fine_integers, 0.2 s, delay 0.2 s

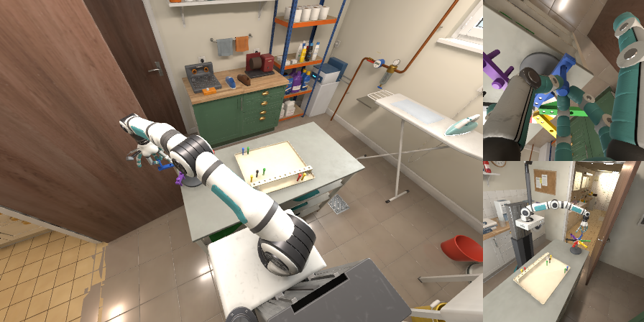R 704 363 249, 2 -3 -100, 94 -34 2, 11, tips 0 -14 144, 89 -29 145, 7 11 145, -8 11 145, -100 -32 140. Base. Camera 14 160 932, 58 -25 -78, -39 -92 0
70444,36296,24875,25466,17862,-32,1080,0,-1374,14411,8948,-2920,14488,723,1086,14475,-780,1092,14535,-9955,-3234,14028,0,0,0

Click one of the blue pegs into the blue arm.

70422,36284,22629,25467,17865,-34,1442,-100,1426,12311,8988,-2923,14489,-877,-1214,12375,920,-1408,12235,-10010,-3247,14004,1,-1,1
